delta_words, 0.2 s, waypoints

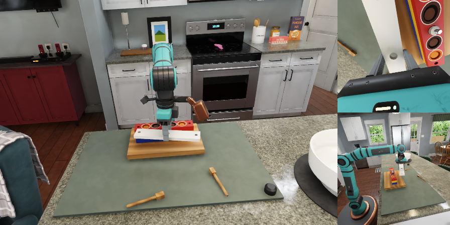R -30 474 699, 0 100 0, 17 0 99, 51. Base. Camera 610, -3 48 88, 100 5 0

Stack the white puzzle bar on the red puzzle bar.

R left 10 up 29 away 69 ccw 7 close 5 B500500500
